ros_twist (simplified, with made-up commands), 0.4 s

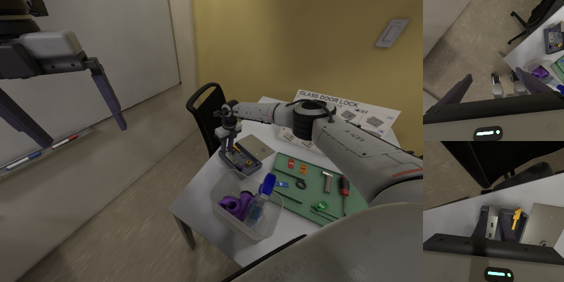R 597 -311 35, 0 0 -100, 19 -98 0, 29. L 465 121 407, 0 0 -100, 0 -100 0, 128. Base. Head -23 43. Camera 147 -32 596, 67 -29 -68, -39 -92 0

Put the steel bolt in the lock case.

right_twist: {linear: {x: 0.000, y: 0.000, z: -0.019}, angular: {x: 0.00, y: 0.00, z: 0.00}}
right_gripper: {position: 0.020}
left_twist: {linear: {x: 0.000, y: 0.000, z: 0.000}, angular: {x: 0.00, y: 0.00, z: 0.00}}
left_gripper: {position: 0.128}
cmd_vel: {linear: {x: 0.000, y: 0.000}, angular: {z: 0.000}}
head: {pan: 0.00, tilt: 0.00}
